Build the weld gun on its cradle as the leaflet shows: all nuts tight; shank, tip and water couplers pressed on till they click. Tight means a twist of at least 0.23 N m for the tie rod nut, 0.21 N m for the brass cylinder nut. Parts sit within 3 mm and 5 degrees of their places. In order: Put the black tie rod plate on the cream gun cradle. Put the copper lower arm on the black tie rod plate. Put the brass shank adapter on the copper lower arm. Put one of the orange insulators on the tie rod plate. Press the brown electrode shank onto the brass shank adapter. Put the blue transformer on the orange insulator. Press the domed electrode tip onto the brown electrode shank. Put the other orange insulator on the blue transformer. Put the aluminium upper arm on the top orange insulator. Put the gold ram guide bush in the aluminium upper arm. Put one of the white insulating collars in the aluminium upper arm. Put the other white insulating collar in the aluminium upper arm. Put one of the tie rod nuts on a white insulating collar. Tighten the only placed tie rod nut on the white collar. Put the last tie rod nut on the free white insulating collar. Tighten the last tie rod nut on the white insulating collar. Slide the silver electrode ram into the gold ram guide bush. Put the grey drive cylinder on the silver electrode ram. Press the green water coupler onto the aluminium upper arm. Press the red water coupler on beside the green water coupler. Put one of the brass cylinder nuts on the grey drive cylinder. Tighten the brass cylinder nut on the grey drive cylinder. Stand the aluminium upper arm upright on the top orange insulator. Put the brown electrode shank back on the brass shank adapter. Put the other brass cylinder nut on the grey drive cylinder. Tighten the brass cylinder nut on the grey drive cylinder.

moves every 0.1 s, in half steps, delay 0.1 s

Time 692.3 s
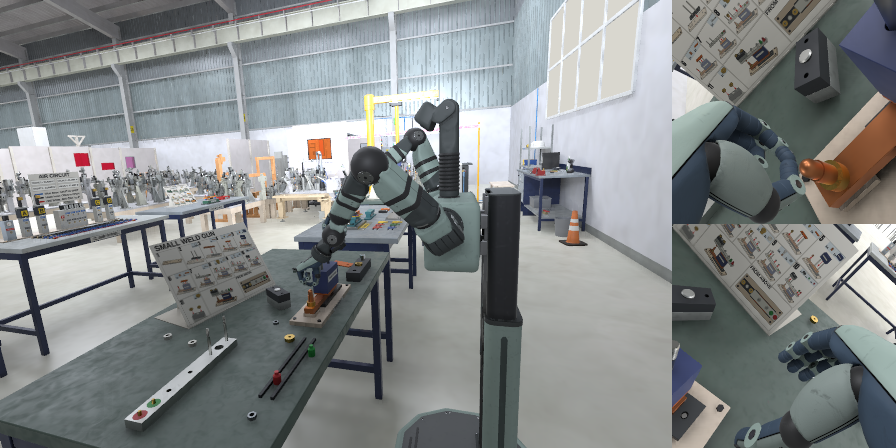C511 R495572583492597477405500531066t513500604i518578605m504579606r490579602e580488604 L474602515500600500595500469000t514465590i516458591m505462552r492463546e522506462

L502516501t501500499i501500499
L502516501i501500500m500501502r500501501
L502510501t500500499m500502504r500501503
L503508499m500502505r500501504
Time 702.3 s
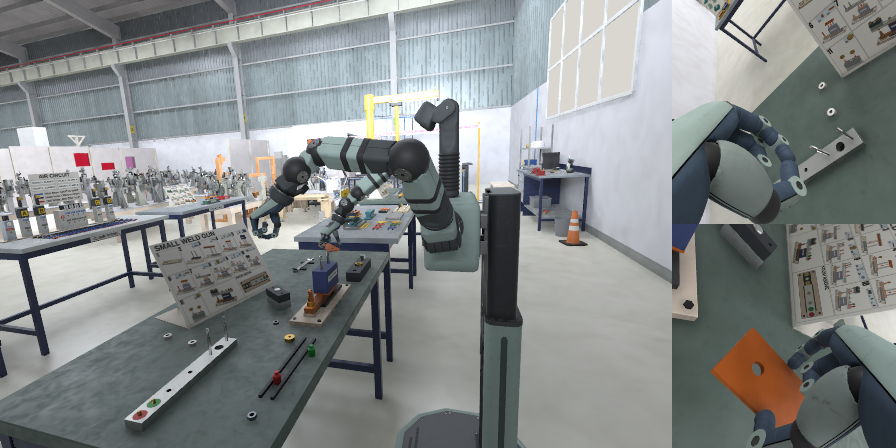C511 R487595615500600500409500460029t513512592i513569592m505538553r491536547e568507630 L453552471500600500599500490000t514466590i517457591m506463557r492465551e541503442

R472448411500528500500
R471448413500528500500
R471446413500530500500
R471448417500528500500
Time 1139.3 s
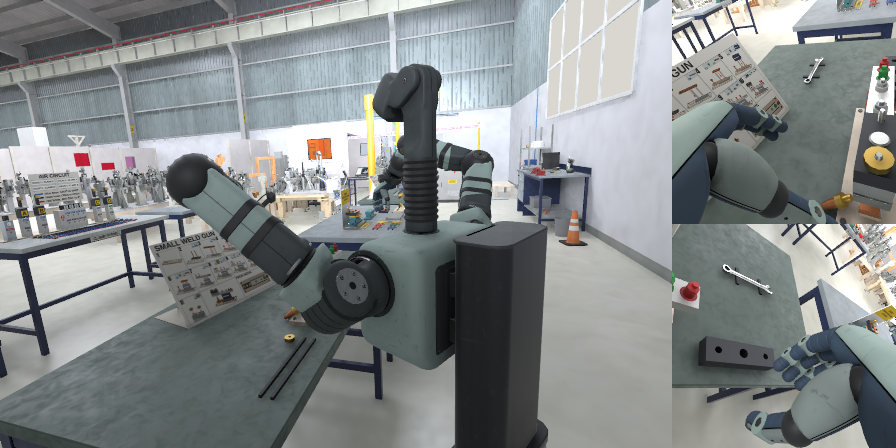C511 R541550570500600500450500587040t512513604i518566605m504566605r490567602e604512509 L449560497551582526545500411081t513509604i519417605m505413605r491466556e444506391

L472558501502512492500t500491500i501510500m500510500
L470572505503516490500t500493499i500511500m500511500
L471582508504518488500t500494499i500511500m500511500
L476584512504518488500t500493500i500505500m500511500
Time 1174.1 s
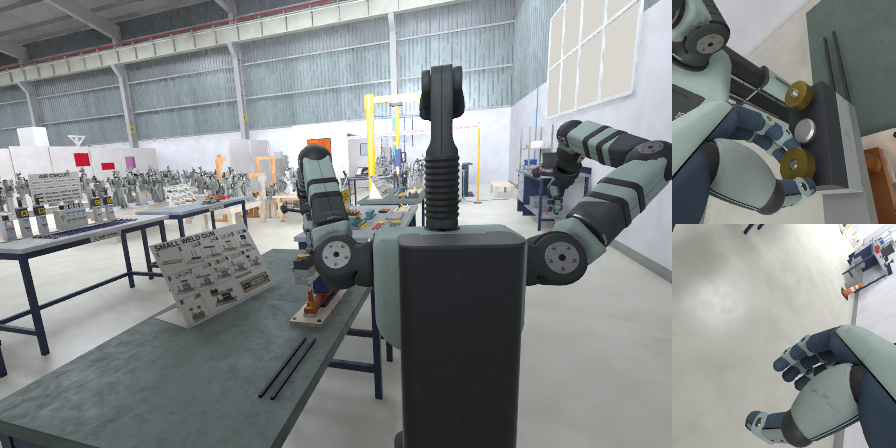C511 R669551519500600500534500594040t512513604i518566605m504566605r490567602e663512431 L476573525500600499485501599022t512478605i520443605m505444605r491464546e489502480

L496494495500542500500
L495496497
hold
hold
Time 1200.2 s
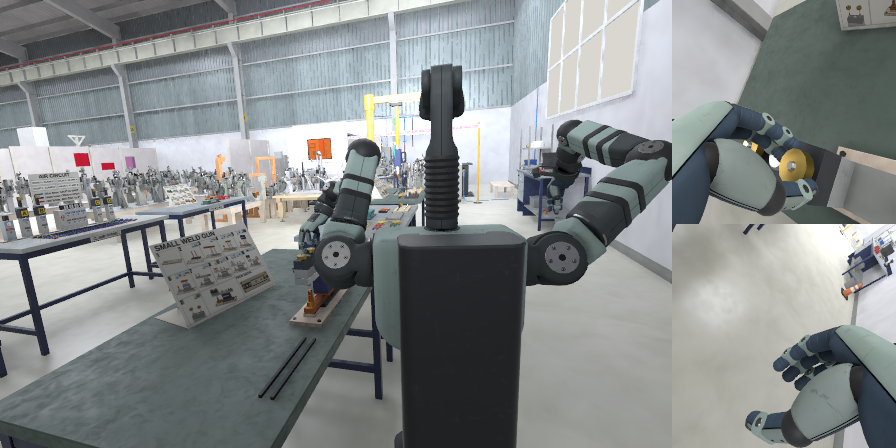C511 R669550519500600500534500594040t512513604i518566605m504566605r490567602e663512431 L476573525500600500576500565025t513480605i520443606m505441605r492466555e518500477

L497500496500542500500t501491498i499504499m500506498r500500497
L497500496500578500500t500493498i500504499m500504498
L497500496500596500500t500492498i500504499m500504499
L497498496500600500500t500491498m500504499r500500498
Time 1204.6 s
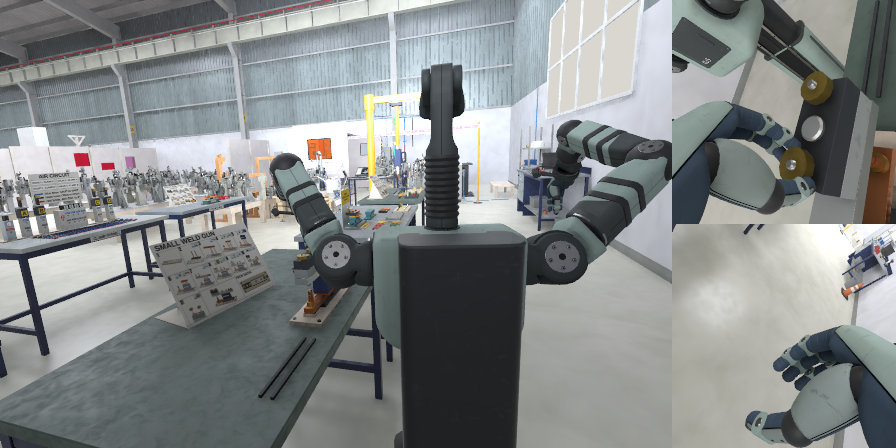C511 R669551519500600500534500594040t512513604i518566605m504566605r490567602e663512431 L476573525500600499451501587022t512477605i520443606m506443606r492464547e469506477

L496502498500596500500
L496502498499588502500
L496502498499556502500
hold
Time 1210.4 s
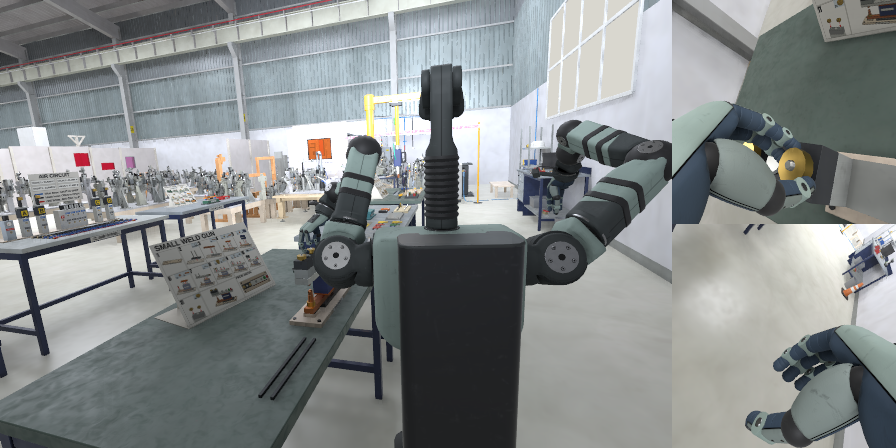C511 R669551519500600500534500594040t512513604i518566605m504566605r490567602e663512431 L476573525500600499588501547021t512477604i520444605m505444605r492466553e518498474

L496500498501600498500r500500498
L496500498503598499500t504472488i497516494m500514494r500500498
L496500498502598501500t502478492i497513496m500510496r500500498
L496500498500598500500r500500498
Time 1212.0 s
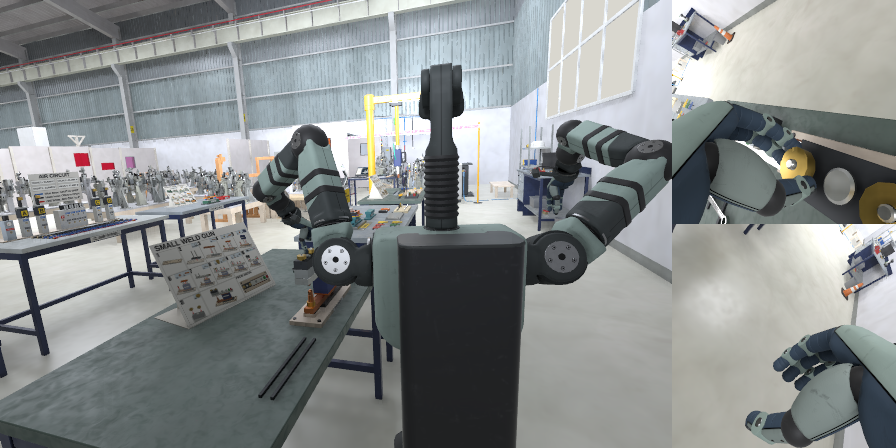C511 R669550519500600500534500594040t512513604i518566605m504566605r490567602e663512431 L476574525501600500420500441021t513477604i520444606m504445605r491464547e486491465

L498500499499596502500e418554532
L496500498500562500500
L495500497500522500500
hold
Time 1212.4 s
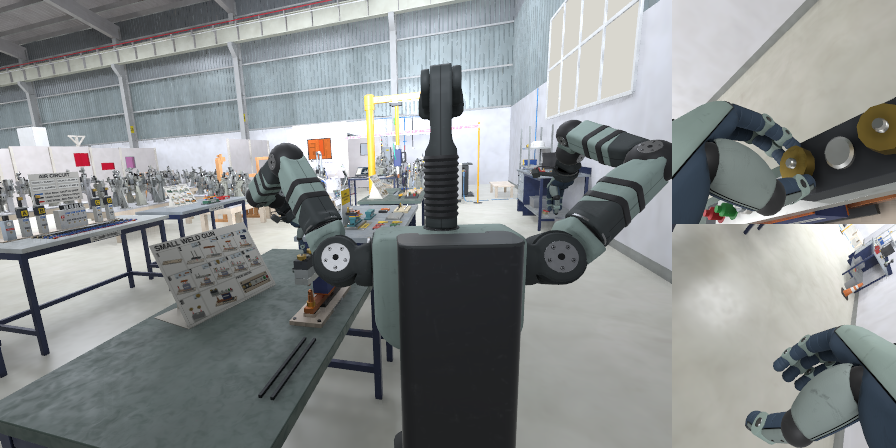C511 R669550519500600500534500594040t512513604i518566605m504566605r490567602e663512431 L476574525501600500400501492020t514476604i520443606m504444605r491464547e470500471

L497500496499500502500
L497500496499502502500
L497500496499520502500e479516502
L499500497499542502500t502470487i498520493
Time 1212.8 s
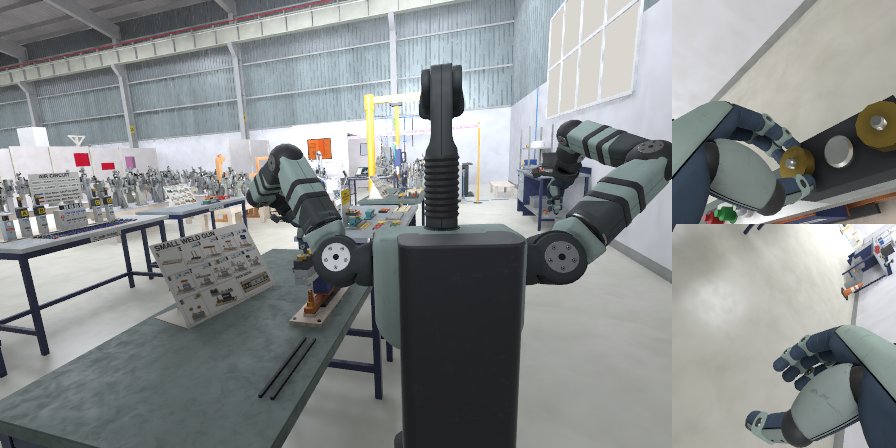C511 R669551519500600500534500594040t512513604i518566605m504566605r490567602e663512431 L476574525500600500400500496020t513476604i520443605m504444605r491464547e470501471

L496500498499552502500e456544516
L496502498499552502500t501476491i498516495m501511496
L497500496500534500500
Lt502473489i497518494m500513494
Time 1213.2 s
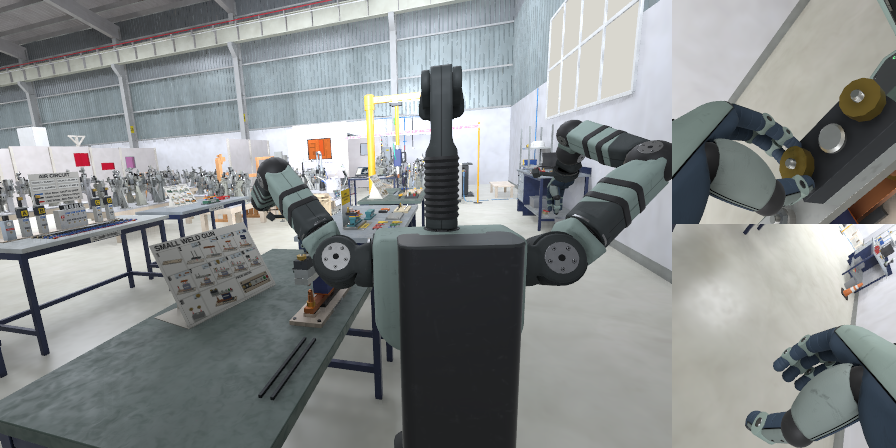C511 R669550519500600500534500594040t512513604i518566605m504566605r490567602e663512431 L476574525500600500405500532021t512476604i520443606m505444605r491464547e461509473

Lt503470487i497520493m499515493
hold
hold
Lt504470487
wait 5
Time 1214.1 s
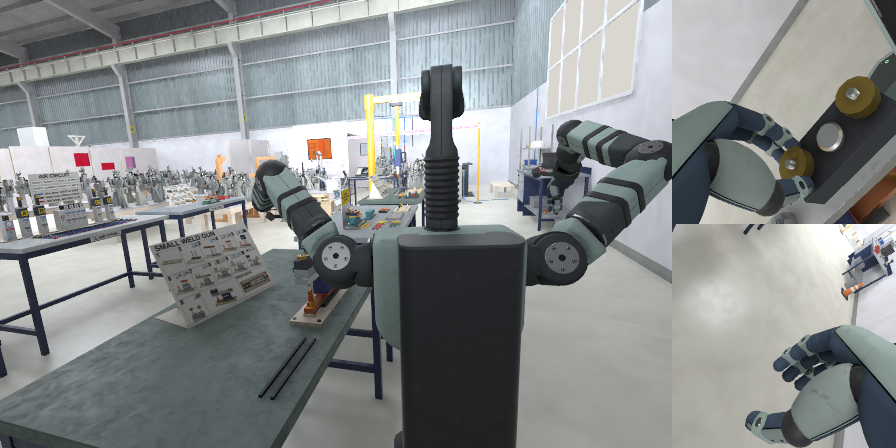C511 R669550519500600500534500594040t512513604i518566605m504566605r490567602e663512431 L476573525501600500406501534020t511476604i520443605m505444605r491464547e460510474

hold
hold
hold
hold
hold
hold
Lt505470487
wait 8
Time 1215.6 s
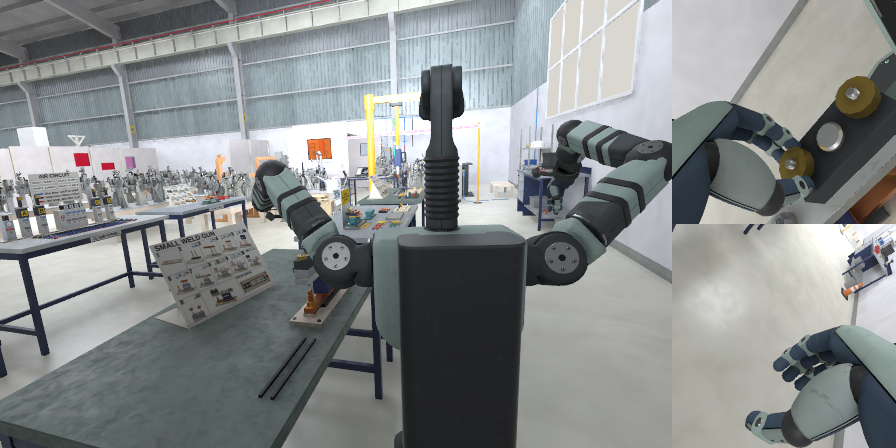C511 R669550519500600500534500594040t512513604i518566605m504566605r490567602e663512431 L476573525501600500406501534020t512476604i520443605m505444605r491464547e460510474

hold
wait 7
Lt506470487
hold
hold
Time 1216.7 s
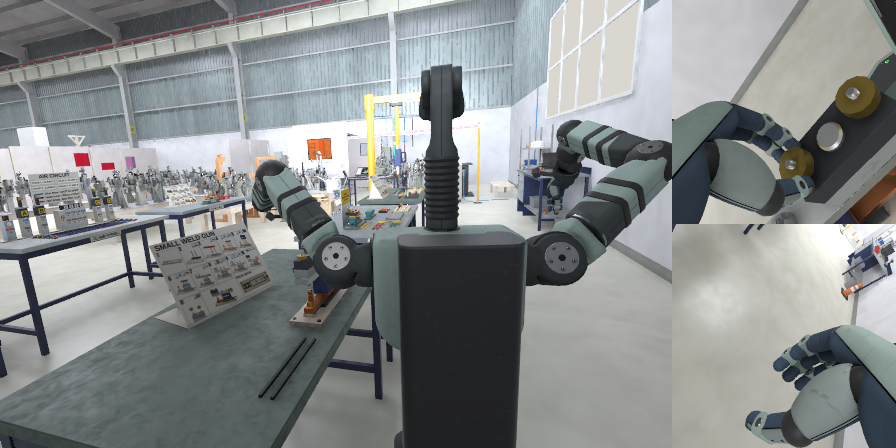C511 R669551519500600500534500594040t512513604i518566605m504566605r490567602e663512431 L476573525501600500406501534020t512476604i520443605m505444605r491464547e460510474

L496500498
hold
hold
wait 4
Le502492496
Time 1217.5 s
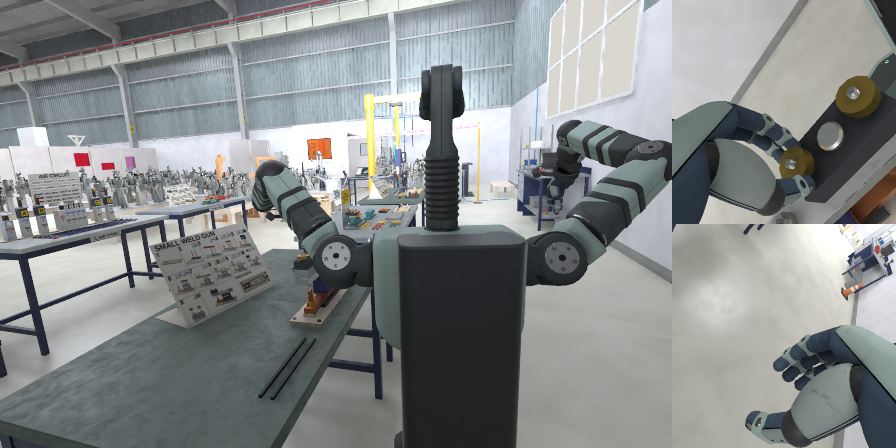C511 R669551519500600500534500594040t512513604i518566605m504566605r490567602e663512431 L476573525501600500406501534020t513476604i520443606m505444605r491464547e460511474

Li497521492
L496500498499512502500e498502499
L496502498499544502500e492520512
L496502498499556502500
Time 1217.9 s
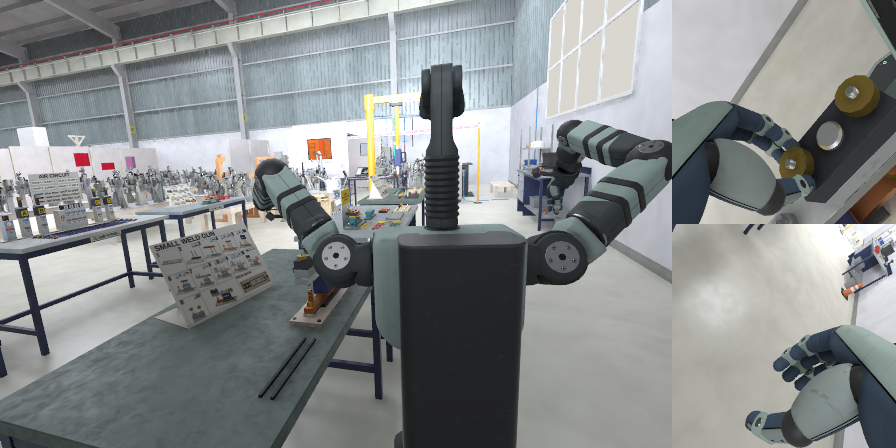C511 R669551519500600500534500594040t512513604i518566605m504566605r490567602e663512431 L476573525501600500408501538020t513476604i519443606m504444605r491464547e459510473

L496500498499534502500
hold
Lt501471487m501513495
L495500497500500500500
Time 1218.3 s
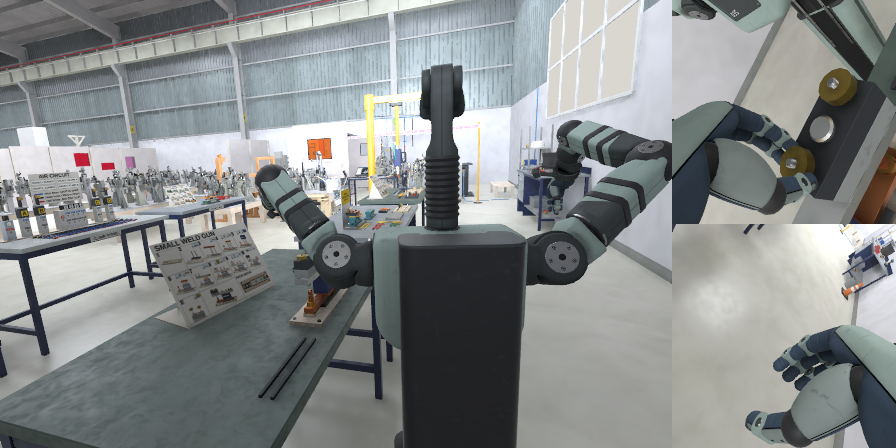C511 R669551519500600500534500594040t512513604i518566605m504566605r490567602e663512431 L476573525500600500421500561020t515476604i518442606m504445605r491464547e459513476

hold
hold
L497502496499530502500
L496502498499556502500
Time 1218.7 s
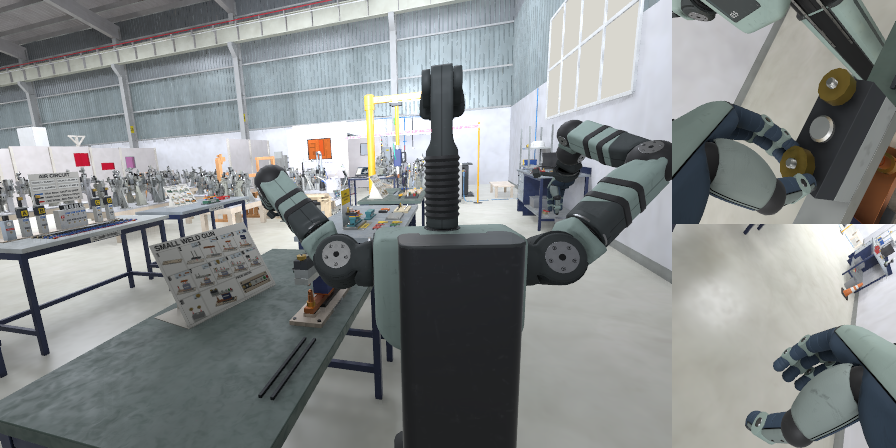C511 R669551519500600500534500594040t512513604i518566605m504566605r490567602e663512431 L476573525501600500421501562021t514476604i518443606m505444605r491464547e458513476

L496502498499542502500
hold
Lt501471487i499521492
hold
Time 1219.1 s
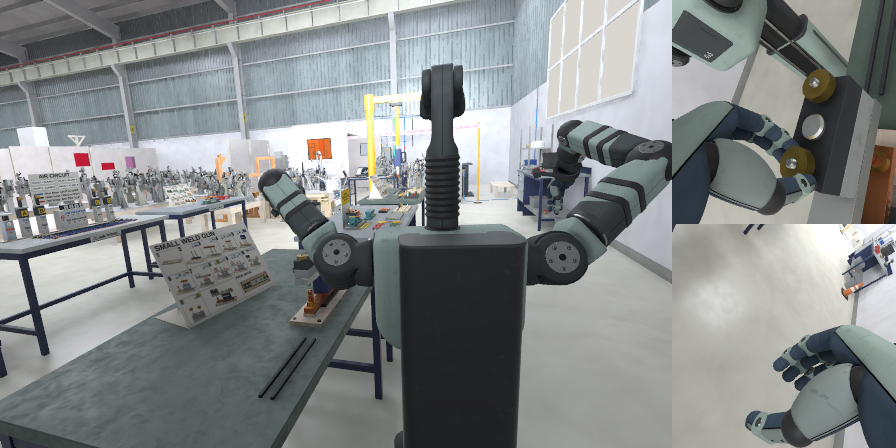C511 R669551519500600500534500594040t512513604i518566605m504566605r490567602e663512431 L476573525501600500441500581021t514476604i518443606m505444605r491464547e460516479

L495502497499504502500
L495502497499530502500e522494514
L495502497499554502500e540486518
L496502498499540502500
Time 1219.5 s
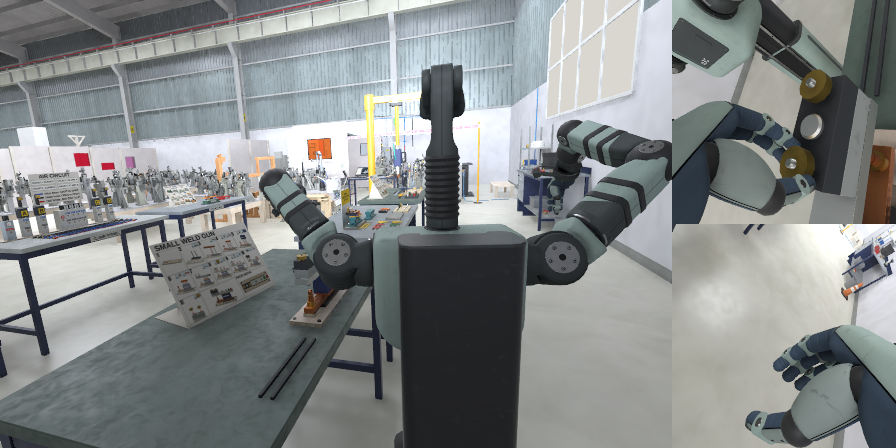C511 R669550519500600500534500594040t512513604i518566605m504566605r490567602e663512431 L476574525501600500449500586020t513476604i520443605m506444605r491464547e461515480

hold
hold
hold
L495502497499528502500e528490510
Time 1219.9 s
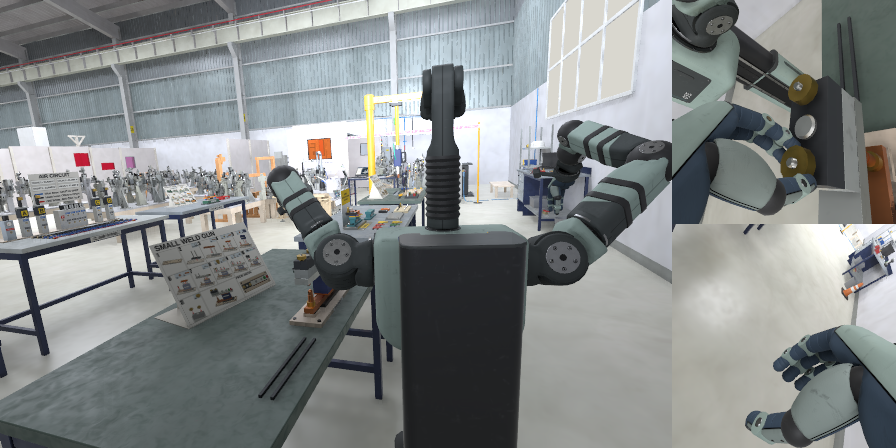C511 R669551519500600500534500594040t512513604i518566605m504566605r490567602e663512431 L476574525501600500465501594020t514476604i520443605m506445605r491464547e465514482

L495502497499550502500e551482515
L495502497499538502500t500470487
hold
hold
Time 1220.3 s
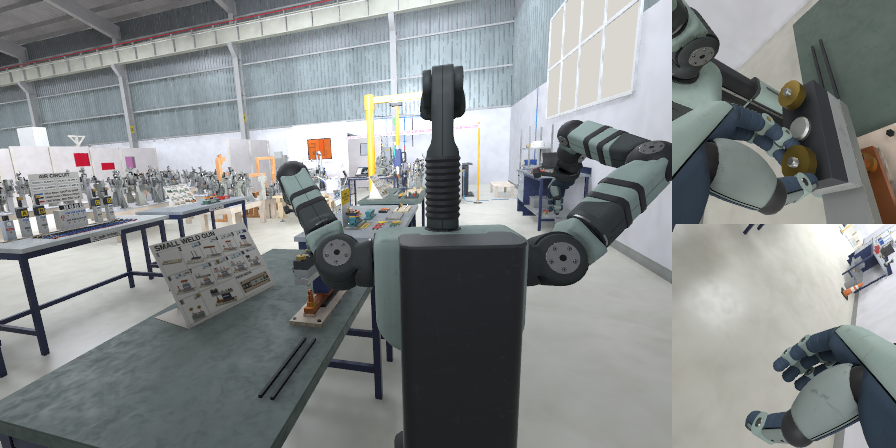C511 R669551519500600500534500594040t512513604i518566605m504566605r490567602e663512431 L477574525500600499488501599020t516477604i520443605m505446605r491464547e471512484

Lt497470486m500511495
hold
L494502499500504500500
L495502497500520500500e528492508
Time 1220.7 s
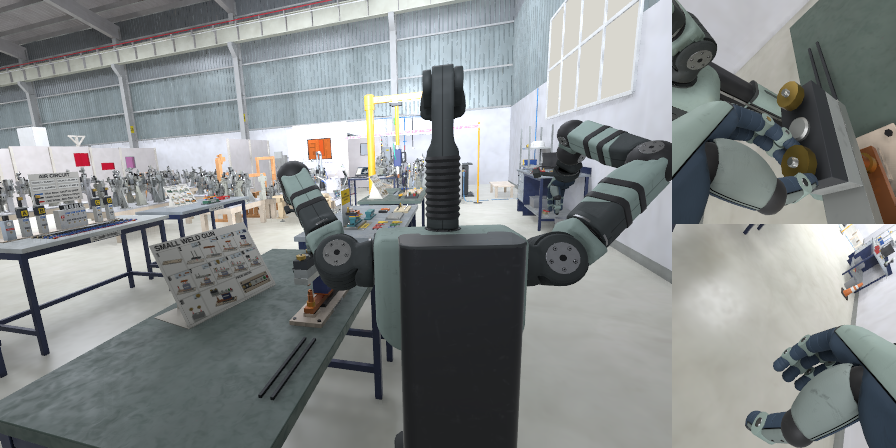C511 R669551519500600500534500594040t512513604i518566605m504566605r490567602e663512431 L477574525501600499489501599020t515477604i519443605m505446605r491464547e471512484

L493500496501534503500e546484510
L494500499501526503500t496470487e536490509
hold
hold
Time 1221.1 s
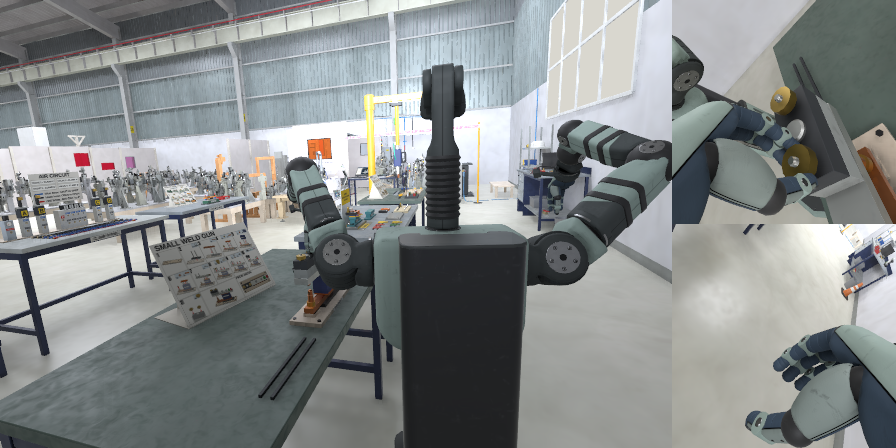C511 R669551519500600500534500594040t512513604i518566605m504566605r490567602e663512431 L477574525500600500505500600020t515477604i519442605m506446605r491464547e477509485

L492502498499502502500
L492502498499504502500
L492500498499516502500m499510496e520498506
L492500498500528500500e537494508
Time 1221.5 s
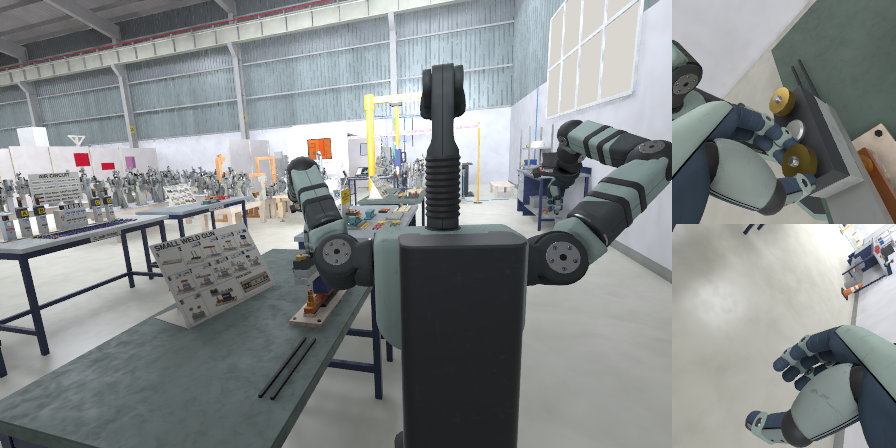C511 R669551519500600500534500594040t512513604i518566605m504566605r490567602e663512431 L477574525501600499507501600020t515477604i519442605m506446604r491464547e478509485

L492500498500522500500
hold
Lt495470486
hold
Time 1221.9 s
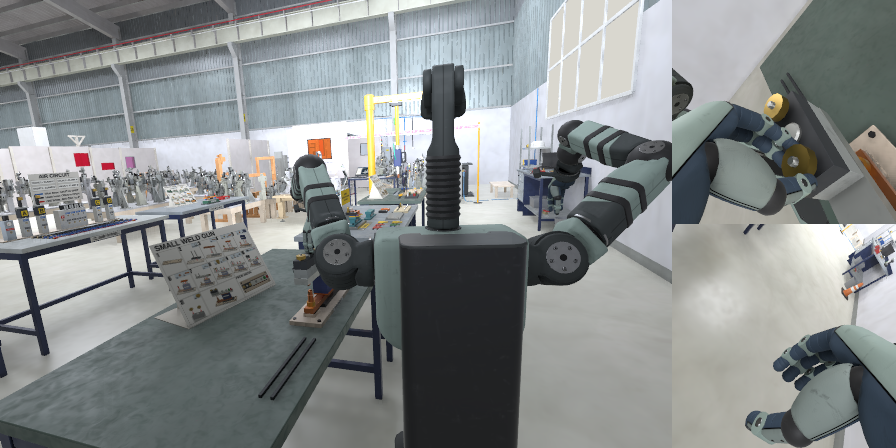C511 R669551519500600500534500594040t512513604i518566605m504566605r490567602e663512431 L477574525501600499519501598020t515477604i519442605m504447604r491464547e482508485

Lt497477492i499517495m501507498
Lt498492498i500506499m500502499
Lt500501500i500499500m500500499
Lm500499500
L494502499
Lt500500499i500499500m501500500
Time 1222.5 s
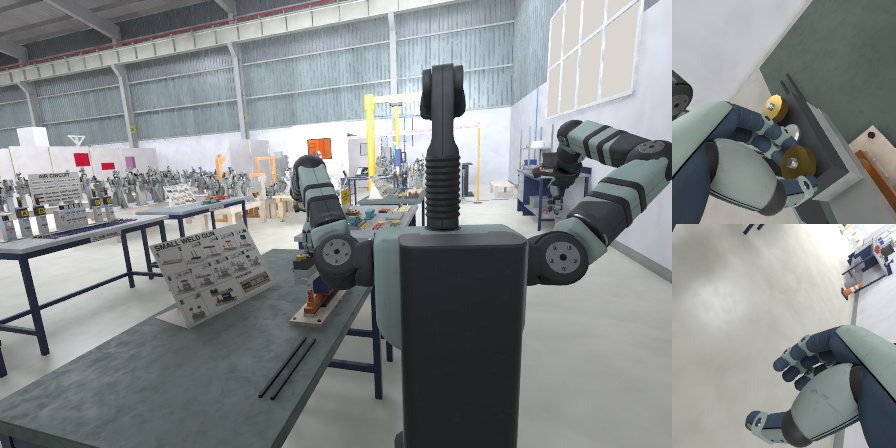C511 R669551519500600500534500594040t512513604i518566605m504566605r490567602e663512431 L476574525501600499520501598024t515479604i519440606m503445605r491464547e482508485

Lt500502500i500497500m500499500
Lt499507500i500494500m501495499r500501502
Lt499507500m501493499r501502505
Lt498505500i501494500m502493499r501502506
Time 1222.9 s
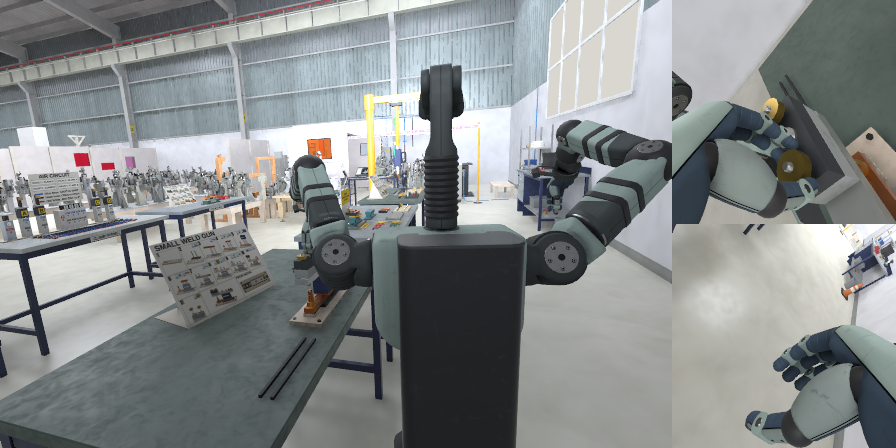C511 R669550519500600500534500594040t512513604i518566605m504566605r490567602e663512431 L476574525501600499520501598029t515481604i519439606m504441605r491464547e482508485

Lt499501500i501494500m501497500r500501505
Li502494500r500500504
hold
Li501494500
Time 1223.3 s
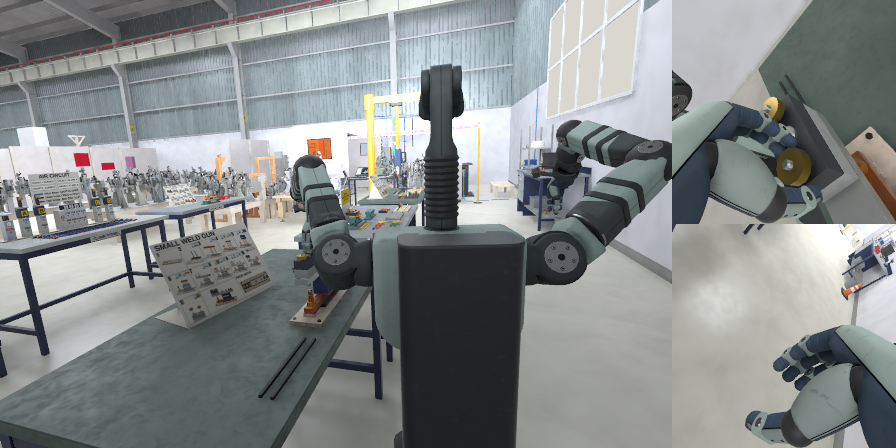C511 R669551519500600500534500594040t512513604i518566605m504566605r490567602e663512431 L476574526501600499520501598037t513486604i519437605m505435605r492466554e483508485

Li501493500
hold
Li501493500
L498500495500492500500i501493500
L498500495500456500500i501492500e478498491
L497500494500416500500i500492501
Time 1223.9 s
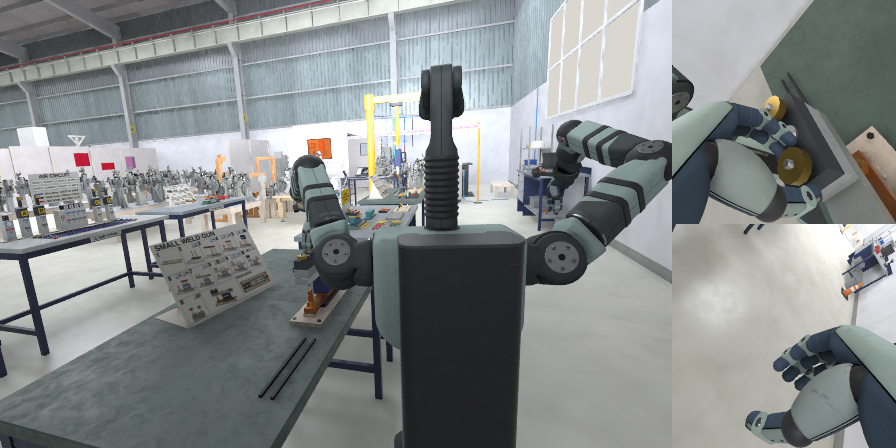C511 R669551519500600500534500594040t512513604i518566605m504566605r490567602e663512431 L476574526500600499514501599038t513485604i520435604m505435605r492466555e482508485

L496502495500396500500
L496502495500400500500
L497502494500438500500i501492501
L500500496501476498500i500502500
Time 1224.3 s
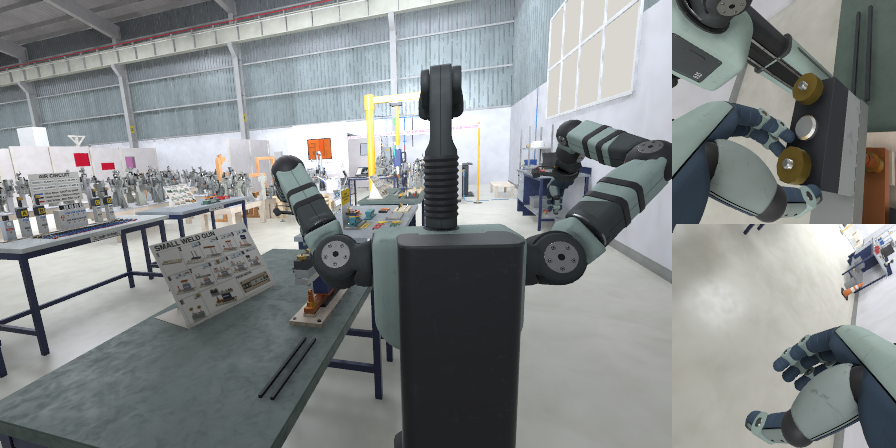C511 R668550519500600500534500594040t512513604i518566605m504566605r490567602e663512431 L475574525500600499447501585041t513485604i520429606m505435605r492466555e470508479

Li500507500
Li499507499
hold
Li500502500
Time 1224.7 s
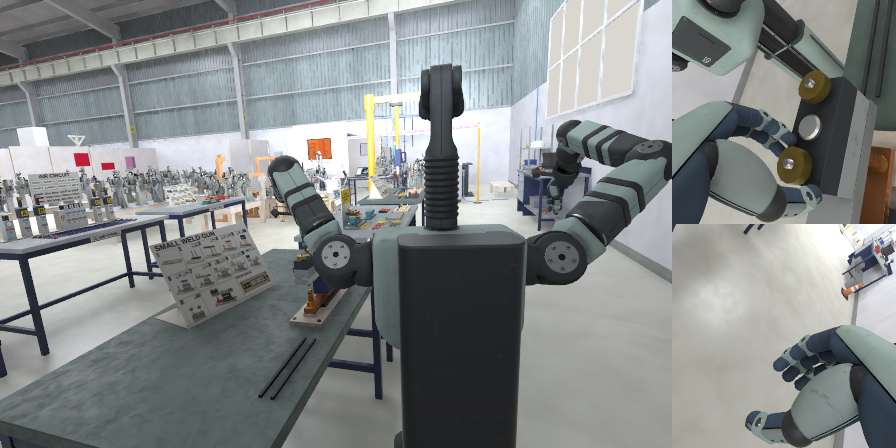C511 R669551519500600500534500594040t512513604i518566605m504566605r490567602e663512431 L476574525500600499443501582038t513485604i520435605m505435605r492466555e467508478

L498498495
L500496496
L502498496
hold
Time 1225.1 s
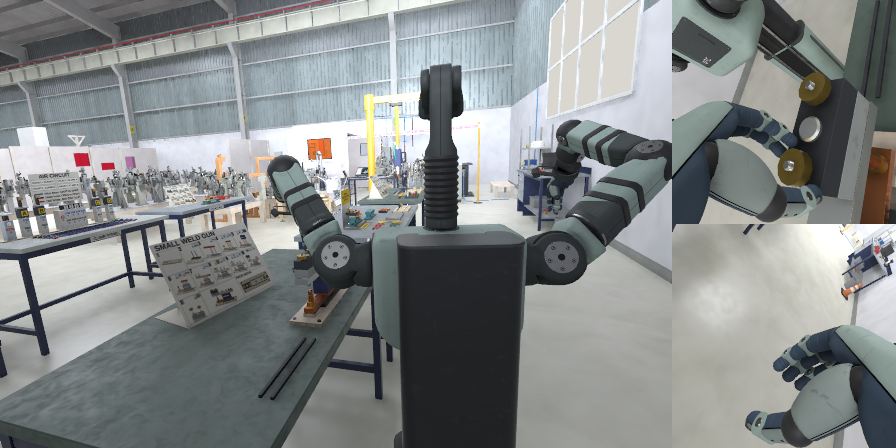C511 R669550519500600500534500594040t512513604i518566605m504566605r490567602e663512431 L476573525501600499443501582038t513485604i520436605m505435605r492466555e467508477

hold
hold
Lt499497500i500504500m500503500
L499498497502502501500t499496500i500505500m500504500
Lt500496500i500505500m500504500
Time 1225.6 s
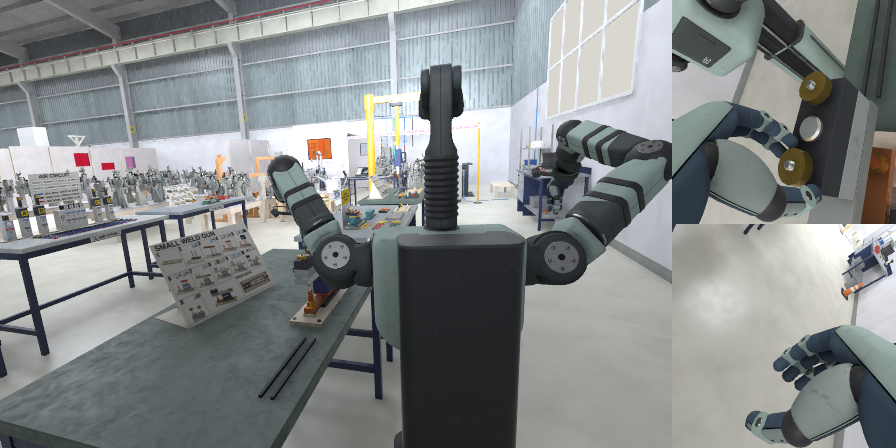C511 R669550519500600500534500594040t512513604i518566605m504566605r490567602e663512431 L476574525500600499444501583034t513484604i520438605m505437605r492466555e467508477

L499500497t500496500i500505500m500504500
Lt500496500i500505500m500504500
Li500503500m500504501
Lt500496500i500500499m500499500
